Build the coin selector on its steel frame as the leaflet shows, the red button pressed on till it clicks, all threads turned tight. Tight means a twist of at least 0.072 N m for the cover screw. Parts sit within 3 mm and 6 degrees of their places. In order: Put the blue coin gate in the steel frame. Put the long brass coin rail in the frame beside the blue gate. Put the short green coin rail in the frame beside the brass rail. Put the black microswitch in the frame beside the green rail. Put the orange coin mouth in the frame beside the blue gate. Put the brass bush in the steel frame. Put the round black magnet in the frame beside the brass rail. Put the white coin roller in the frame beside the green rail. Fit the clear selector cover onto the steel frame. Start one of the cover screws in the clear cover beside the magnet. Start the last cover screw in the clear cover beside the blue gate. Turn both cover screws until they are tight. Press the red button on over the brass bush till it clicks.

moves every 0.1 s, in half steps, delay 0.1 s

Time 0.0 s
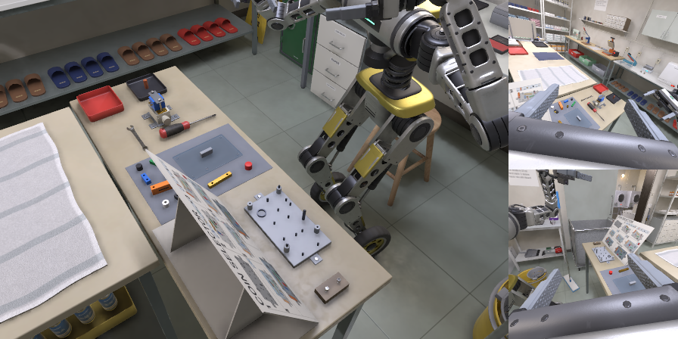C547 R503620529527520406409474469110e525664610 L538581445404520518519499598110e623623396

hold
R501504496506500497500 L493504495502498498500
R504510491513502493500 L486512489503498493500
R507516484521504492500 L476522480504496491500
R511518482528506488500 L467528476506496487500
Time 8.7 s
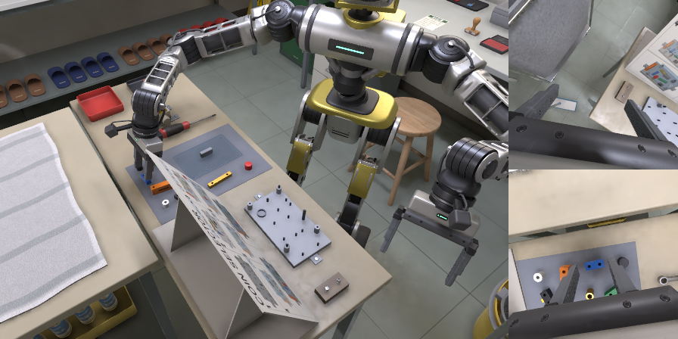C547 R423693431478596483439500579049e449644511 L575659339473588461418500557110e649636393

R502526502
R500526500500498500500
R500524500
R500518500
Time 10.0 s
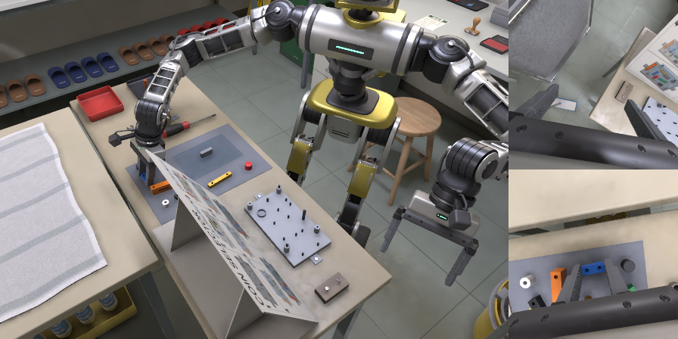C547 R423700431478596483438500578035e450646511 L575659339473588461418500557110e649636393

R500500500500500500490
R500500500500500500490
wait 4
R500482500
R504464501
R520454500500490500500
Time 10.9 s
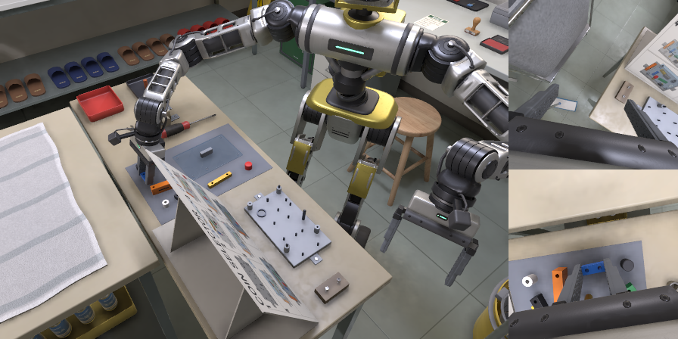C547 R424696431478596483438500578035e450645511 L575659339473588461418500557110e649636393

R542454498500480500500
R568460493500472500500
R588468489502466498500
R597478484502464498500
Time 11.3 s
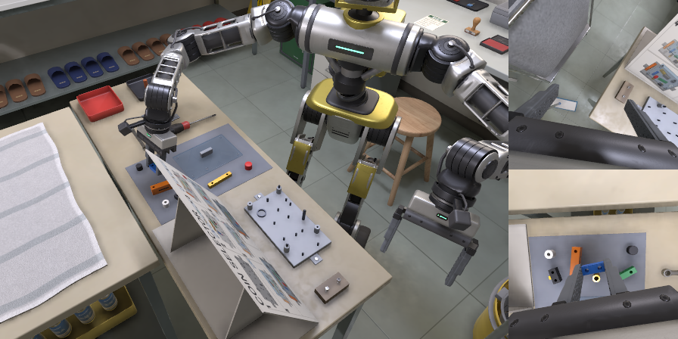C547 R435689430481596479426500567035e449643513 L575659339473588461418500557110e649636393

R598484479500464500500
R597488475500464500500
R597488473500464498500
R596490469500464498500
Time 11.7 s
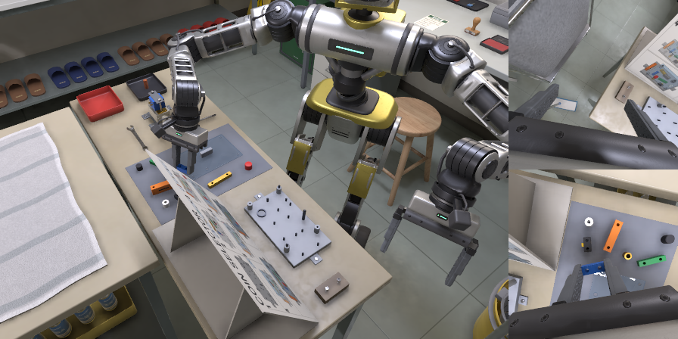C547 R458685425488596475409500542035e450644508 L575659339473588461418500557110e649636393

R595490466500462500500e507506450
R593492462500462500500
R592494458500464500500
R591496456500464498500
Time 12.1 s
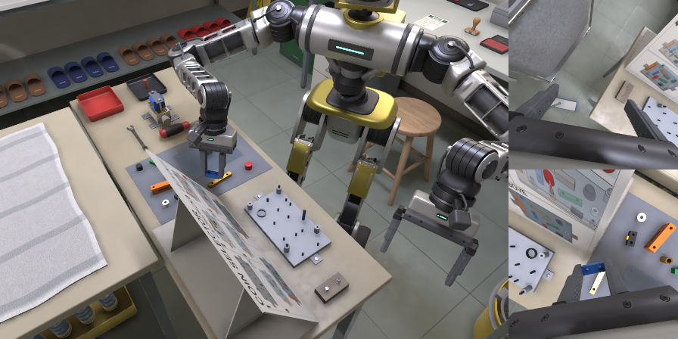C547 R479683417495596473401500515035e452646496 L575659339473588461418500557110e649637393

R589496454500464498500
R586498451500464500500
R586498447500464500500
R585500445500464500500
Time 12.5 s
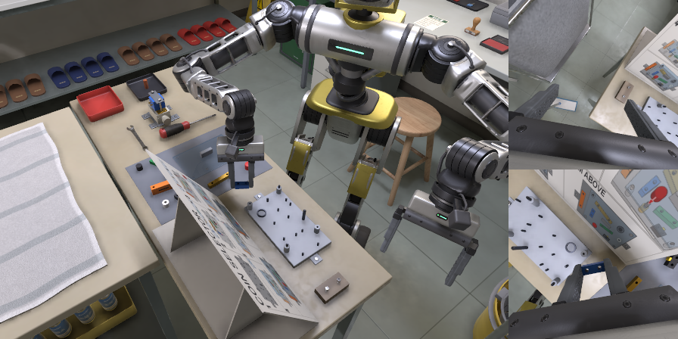C547 R498682406503596473401500488035e459648480 L575659339473588461418500557110e649637393

R583502445500464500500
R581504444498464498500
R581506442498464498500
R580510440500464500500
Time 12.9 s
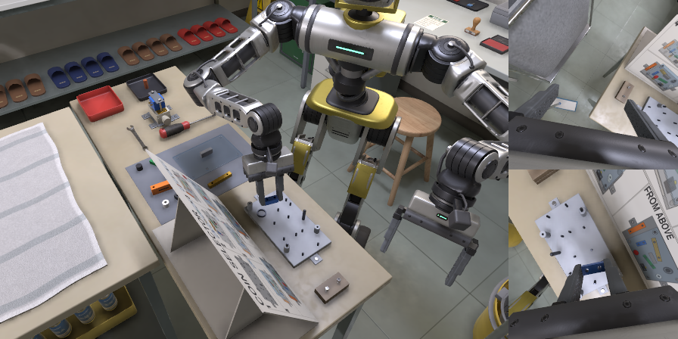C547 R513683396510596474406500465035e466648468 L575659339473588461418500557110e649637393

R575516443500466500500
R557530457498472500500
R536540473498482498500
R518540486500490498500
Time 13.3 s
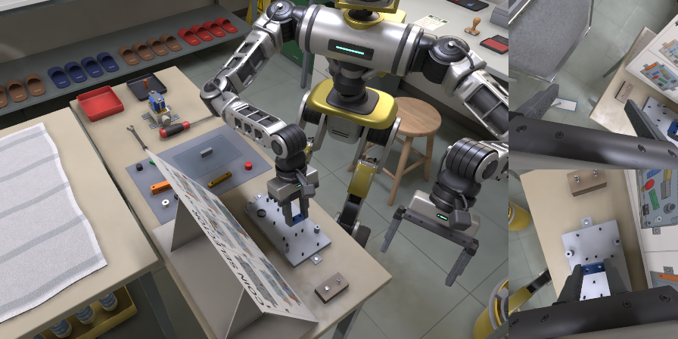C547 R528688385515596477417500444035e478648456 L575659339473588461418500557110e649637393

R506532497
R500518500
R498506500
hold
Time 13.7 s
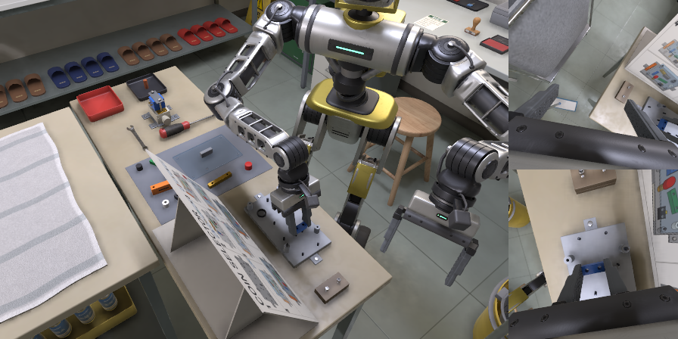C547 R529694384516596478419500442035e481650456 L575659339473588461418500557110e649637393

hold
R498502500498502500500
R500506500
R500508502
R502510502
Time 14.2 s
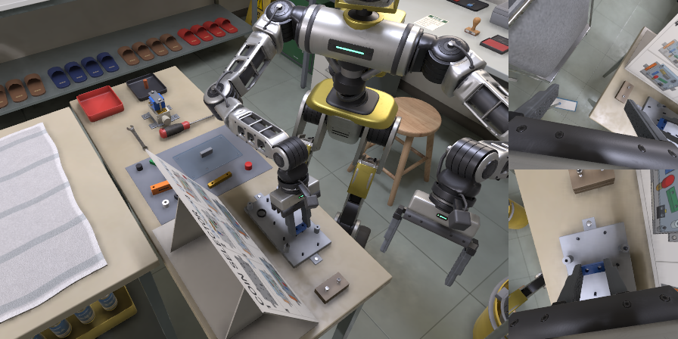C547 R529694384516596477418500443035e481651456 L575659339473588461418500557110e649637393

R500512500
R500516500
R500514500
hold
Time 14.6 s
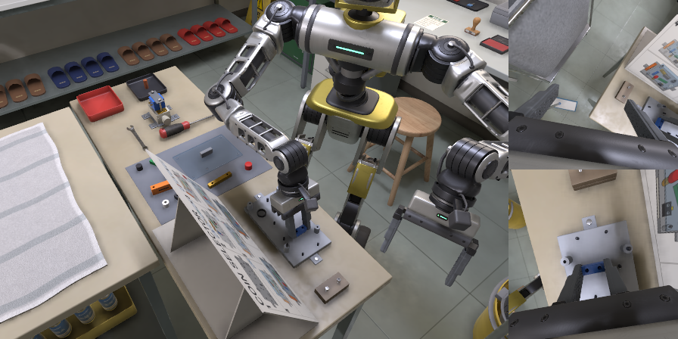C547 R529697384516596477418500443035e481652457 L575659339473588461418500557110e649637393

hold
R498500500500500502500
hold
hold
R498500500500500500510
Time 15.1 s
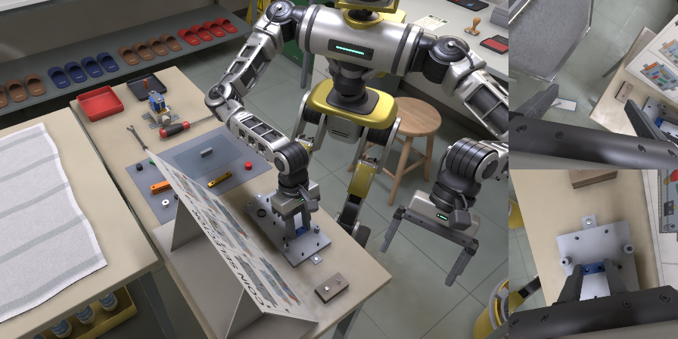C547 R529698384515596477418499443035e481652457 L575659339473588461418500557110e649637393

hold
R500500500
hold
hold
hold
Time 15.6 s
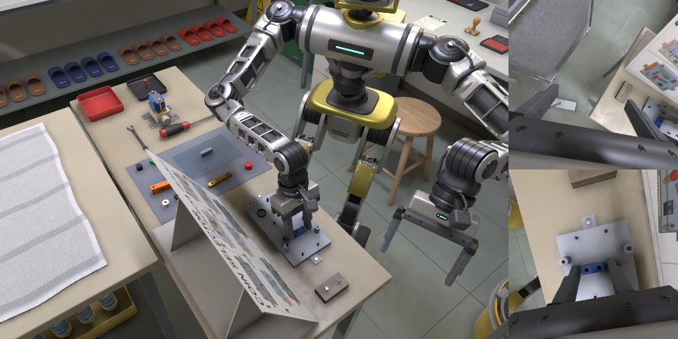C547 R529698384515596477418499443045e481652457 L575659339473588461418500557110e649637393

R500482500
R500464500
R500452500500502500500
R498450502500504500500
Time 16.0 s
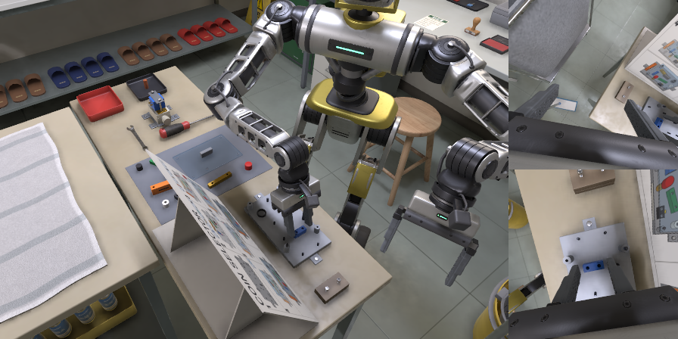C547 R529693384515596477418499443045e481650456 L575659339473588461418500557110e649637393

R486456513500514498500
R470468524498526498481
R459480532498534498500
R456488537498536498500
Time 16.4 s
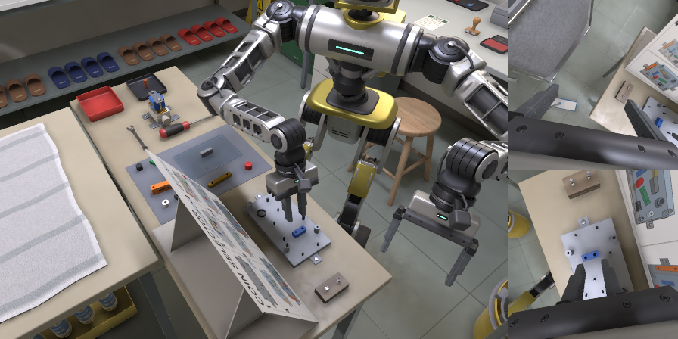C547 R525684387513596474411499454026e477647458 L575659339473588461418500557110e649637393

R455492539498536498500
R453494542498536498500
R453496542498536498500
R453496540498536500500
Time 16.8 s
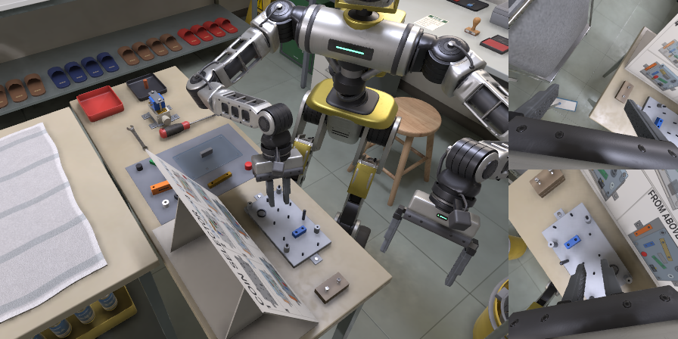C547 R513682397505595468401500484026e466649469 L575659339473588461418500557110e649637393

R453498540498536500500
R453500540498536500500
R453502542496536501500e480512543
R453502542496536501500
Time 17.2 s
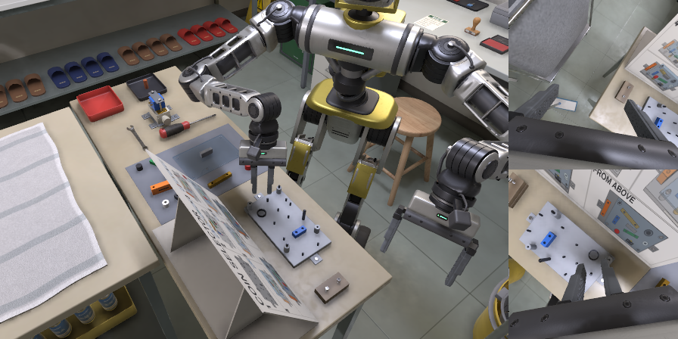C547 R504682405497594466400500507026e462649475 L575659339473588461418500557110e649637393

R453502542498536500500
R453502540498536500500
R453506542498536502500
R453506542496536503500
